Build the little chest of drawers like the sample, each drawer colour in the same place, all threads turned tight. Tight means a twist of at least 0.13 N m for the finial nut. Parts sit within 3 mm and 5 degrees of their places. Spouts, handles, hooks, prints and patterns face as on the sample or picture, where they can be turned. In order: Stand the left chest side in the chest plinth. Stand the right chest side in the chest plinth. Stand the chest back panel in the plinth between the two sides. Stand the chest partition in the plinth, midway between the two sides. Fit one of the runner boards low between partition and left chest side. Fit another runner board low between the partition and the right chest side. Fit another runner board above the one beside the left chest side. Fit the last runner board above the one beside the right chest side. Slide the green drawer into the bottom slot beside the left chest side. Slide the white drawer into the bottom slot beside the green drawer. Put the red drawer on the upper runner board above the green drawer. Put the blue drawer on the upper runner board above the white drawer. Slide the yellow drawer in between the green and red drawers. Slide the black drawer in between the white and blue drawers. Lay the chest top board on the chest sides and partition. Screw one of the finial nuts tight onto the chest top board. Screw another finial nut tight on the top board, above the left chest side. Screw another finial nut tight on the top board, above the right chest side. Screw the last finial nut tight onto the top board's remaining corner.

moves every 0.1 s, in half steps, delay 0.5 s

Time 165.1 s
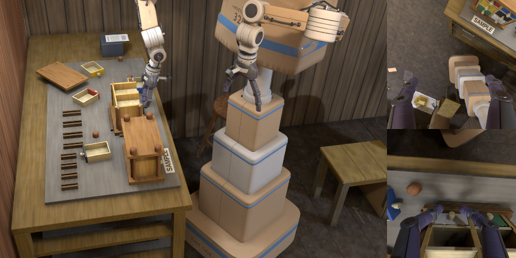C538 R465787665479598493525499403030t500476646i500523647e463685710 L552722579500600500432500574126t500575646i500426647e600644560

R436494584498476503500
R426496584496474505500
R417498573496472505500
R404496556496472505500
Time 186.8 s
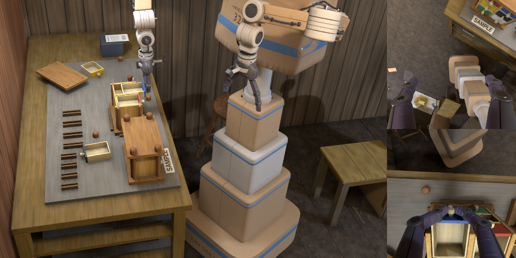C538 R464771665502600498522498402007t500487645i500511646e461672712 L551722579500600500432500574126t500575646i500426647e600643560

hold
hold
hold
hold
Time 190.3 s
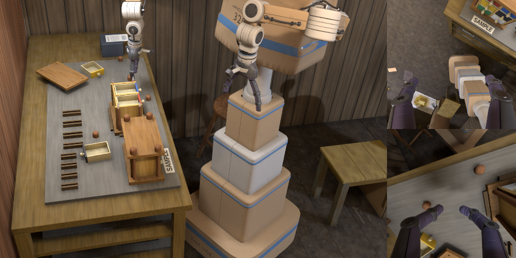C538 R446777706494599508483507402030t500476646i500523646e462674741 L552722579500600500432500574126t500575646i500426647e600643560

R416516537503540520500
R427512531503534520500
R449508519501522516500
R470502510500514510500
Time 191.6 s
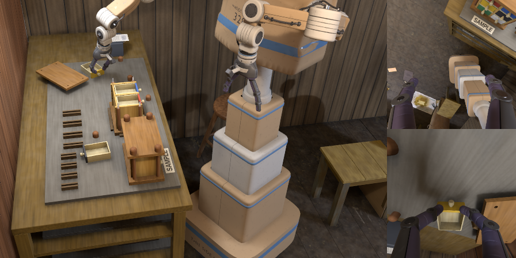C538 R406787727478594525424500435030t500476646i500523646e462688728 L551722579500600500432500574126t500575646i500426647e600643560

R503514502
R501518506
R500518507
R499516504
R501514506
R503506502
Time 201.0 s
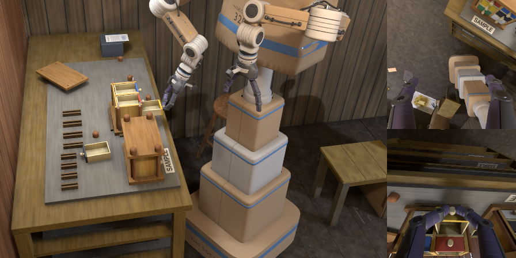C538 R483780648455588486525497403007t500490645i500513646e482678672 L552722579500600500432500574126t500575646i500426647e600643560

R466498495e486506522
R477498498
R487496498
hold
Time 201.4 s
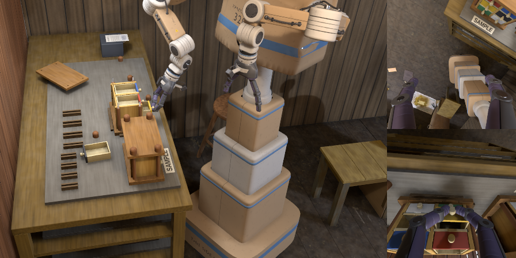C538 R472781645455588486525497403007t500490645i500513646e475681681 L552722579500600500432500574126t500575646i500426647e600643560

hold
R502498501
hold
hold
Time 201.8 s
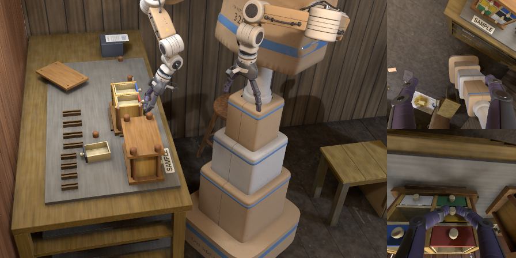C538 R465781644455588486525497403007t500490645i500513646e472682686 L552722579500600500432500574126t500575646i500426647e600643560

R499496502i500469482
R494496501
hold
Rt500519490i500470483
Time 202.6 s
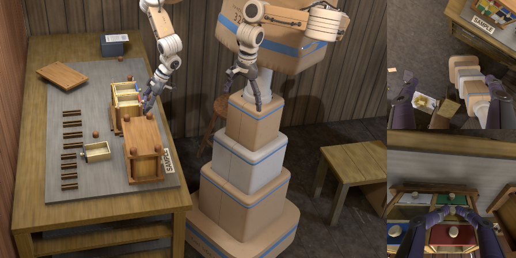C538 R463781644456588486525497403007t500490645i500513646e471682686 L552722579500600500432500574126t500575646i500426647e600643560

Rt500498500i500502500
Rt500496500i500504500
Rt500490499i500508500
Rt500488500i500509500
Rt500488500i500504500
Rt500491500
R509496504
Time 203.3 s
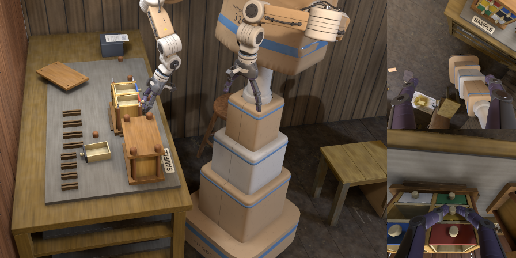C538 R463780643455588486525497403011t500488646i500516646e471682686 L552722579500600500432500574126t500575646i500426647e600643560

R526490509t500496501i500499501
R530488507t500502501
R516492505t500504501
Rt500505500
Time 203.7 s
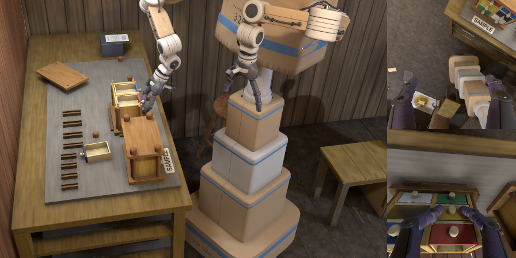C538 R463780643455588486525497403030t500477645i500523646e471682686 L552722579500600500432500574126t500575646i500426647e600643560

hold
hold
R513482502t500489500i500512500
R523462499498500499500t500477500i500524500
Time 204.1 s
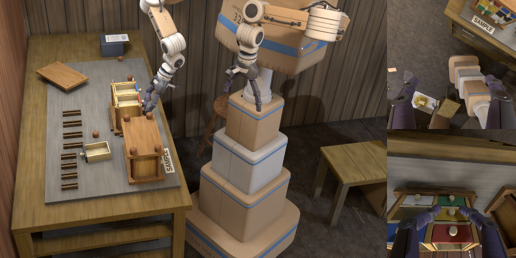C538 R467779644455588486525497403032t500473646i500522647e472682686 L552722579500600500432500574126t500575646i500426647e600643560

R516436495t500477500i500524500
R508412493498500499500e496428495
R501398498e506396492
R501398506i500503499e511390498
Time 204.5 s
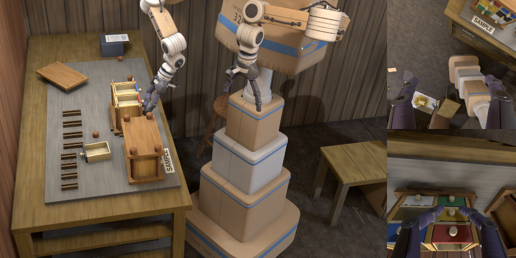C538 R467779645455588486525497403028t500477646i500522647e472682685 L552722579500600500432500574126t500575646i500426647e600643560

R502418511504502501500e513414502
R501442513e513440502
R500472510502502501500e510468500
hold
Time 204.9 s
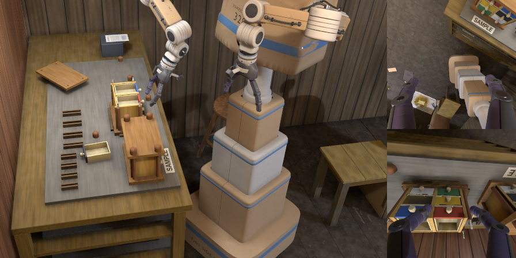C538 R470764643456588484525495403076t500453646i500545647e472673684 L552722579500600500432500574126t500575646i500426647e600643560

R502496501
hold
hold
hold
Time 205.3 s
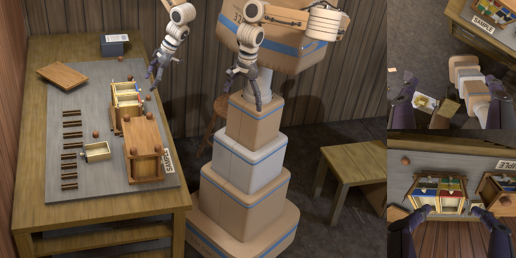C538 R470749645456588486525497403078t500453646i500547646e474653685 L552722579500600500432500574126t500575646i500426647e600643560

B500499503
B500497510
B500495521
B500493533
B501490543
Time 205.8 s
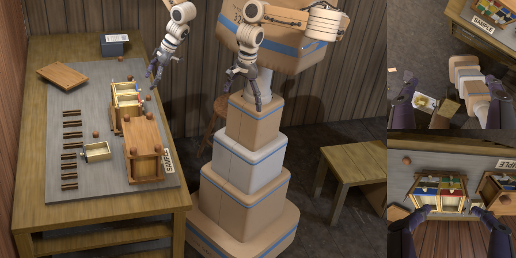C538 R470748645455588486524497403078t500453646i500547646e475651685 L552722579500600500432500574126t500575646i500426647e600643560

B501488553
B501486561
R500498503 B502485567
B502483572
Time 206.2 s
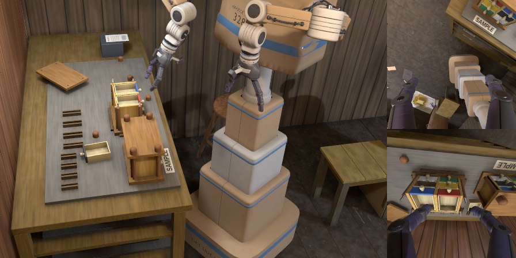C538 R470748642456588485527497404078t500453646i500547646e474652682 L554722579500600500430500571126t500575646i500426647e603643561

B502482577
B502482579
B502483578
B502483576
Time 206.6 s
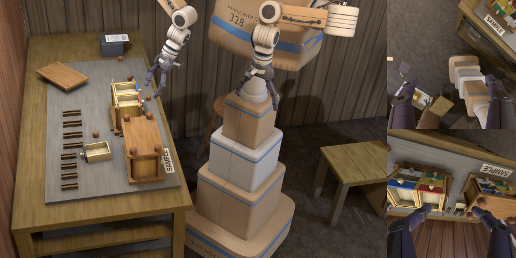C538 R473748628459588478542497409078t500452646i500547646e471652668 L566722579500600500420500560126t500575646i500426647e617643569

B501483573
B501484569
B501486561
B501488553
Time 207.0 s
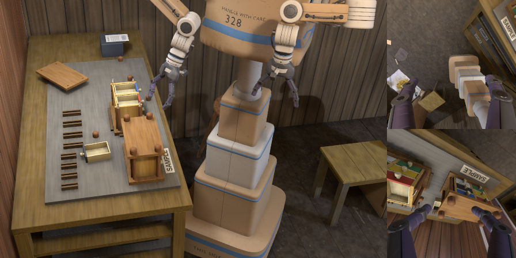C538 R481748609465588469561497421078t500452646i500547646e470652647 L582722582500600500408500540126t500575646i500426647e634643584

B501490545
B501492535
B501494524
B500497512
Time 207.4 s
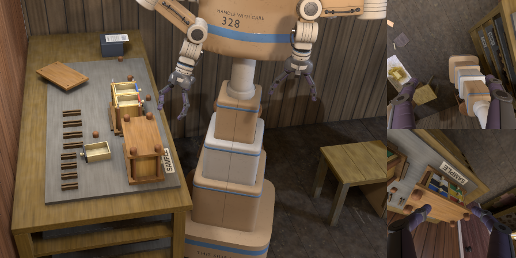C538 R493748592473588462577497437078t500452646i500547646e473652627 L598722588500600500402500519126t500575646i500426647e648643602

hold
hold
hold
hold
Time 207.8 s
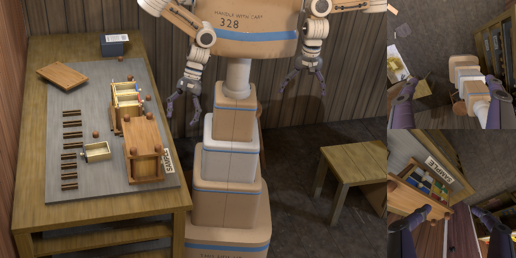C538 R502748583478588459585497448078t500452646i500547646e478652615 L606722594500600500400500505126t500575646i500426647e654643614

R485492504503492502500
R468484506507482508500
R445474507512470514500
R427470508517458517500
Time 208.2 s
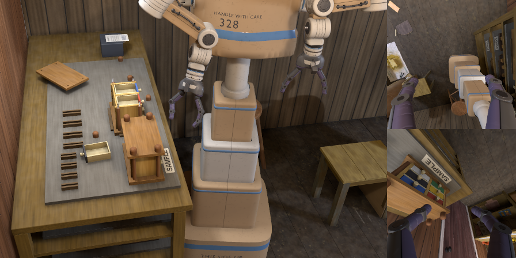C538 R503748582479588458586497450078t500452646i500547646e478652613 L607722595500600500400500503126t500575646i500426647e655643616

R414466509520450520500
R410468508520448520500
R407472508523446519500
R408478510521446518500e421506553
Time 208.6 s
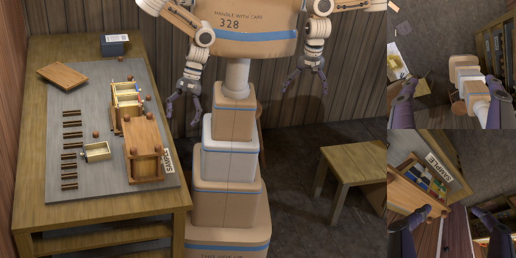C538 R500747582479589459590500456078t500452646i500547646e475650615 L608722595500600500400500503126t500575646i500426647e655643616

R406482510521444518500
R407490508520444517500
R412510508520442517500e450532540
R417528508521440518500e459544529
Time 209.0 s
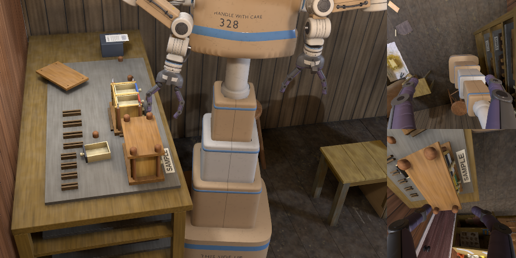C538 R482741584480591465598517490078t500452646i500547646e456645624 L607722595500600500400500503126t500575646i500426647e655643616

R427544508521440515500e470550517
R432556507521440515500e478552509
R439562505519440514500e485554504
R444568506519438511500e491554498
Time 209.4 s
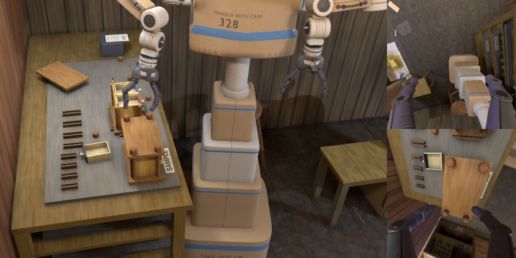C538 R462738586482594472590527533078t500452646i500547646e439647637 L607722595500600500400500503126t500575646i500426647e655643616

R445572507520438510500e498552493
R451574506518440509500e504548488
R454576506517440507500e509548482
R454578506518440506500e517550477
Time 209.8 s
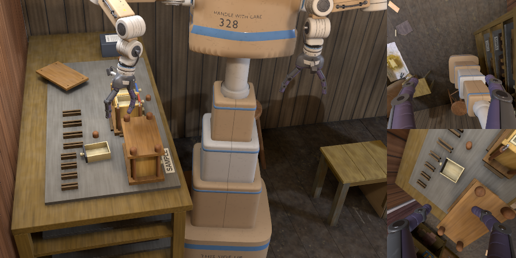C538 R445747587483596479563527573078t500452646i500547646e431657642 L607722595500600500400500503126t500575646i500426647e655643616

R458574504516442505500e522550474
R462568504515448503500
R475552504510460503500
R483536503506472502500
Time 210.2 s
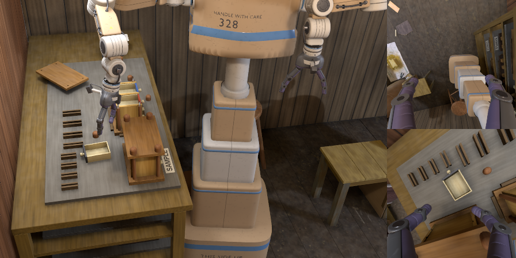C538 R432764588484598487523516596078t500452646i500547646e430668642 L607722595500600500400500503126t500575646i500426647e655643616

R493514502502486501500
hold
hold
hold
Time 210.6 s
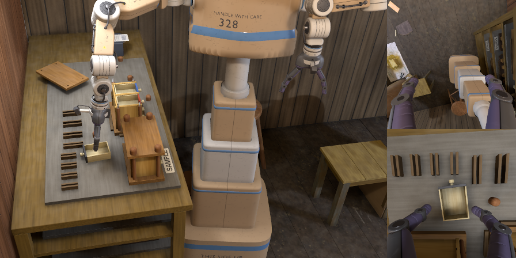C538 R422781589485599494481503598078t500452646i500547646e434678637 L607722595500600500400500503126t500575646i500426647e655643616

hold
hold
R503496502
R506496502
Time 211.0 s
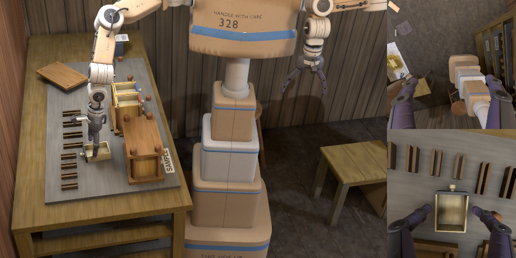C538 R420786589485599495468500595078t500452646i500547646e436682635 L607722595500600500400500503126t500575646i500426647e655643616

hold
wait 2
R502504504
R499514504
R498518503
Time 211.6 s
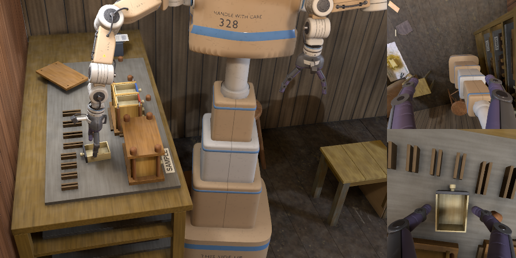C538 R420786589485599495468500595078t500452646i500547646e436682635 L607722595500600500400500503126t500575646i500426647e655643616

R500520503
R502518501
R499514502
R500506503
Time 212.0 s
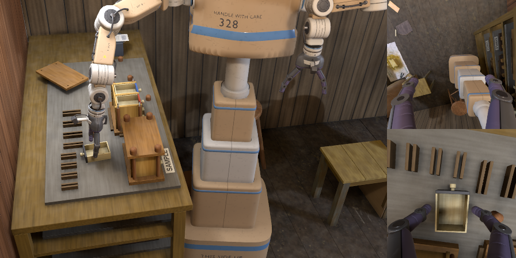C538 R420787589485599495469500595078t500452646i500547646e436682635 L607722595500600500400500503126t500575646i500426647e655643616

R502500504
hold
hold
Rt500505500i500495500
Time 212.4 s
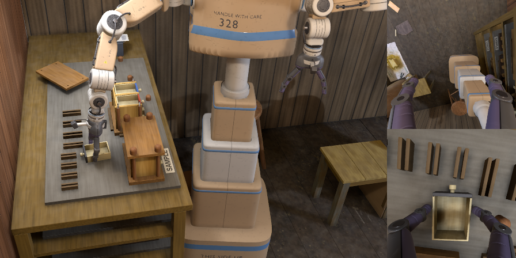C538 R419792589485599495469500595078t500452646i500547646e438686634 L607722595500600500400500503126t500575646i500426647e655643616

hold
Rt500505500i500495500
Rt500504500i500495500
Rt500504500i500495500
Rt500505500i500492500
Rt500514498i500478497
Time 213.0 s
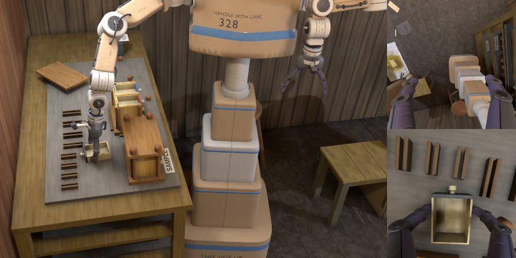C538 R419793589485599495468500595077t500453646i500547646e439687633 L607722595500600500400500503126t500575646i500426647e655643616

Rt500523495i500465491
R503494502t500526494i500463490
R503486502t500527494i500461489
R502476504
R502474504
R502474501
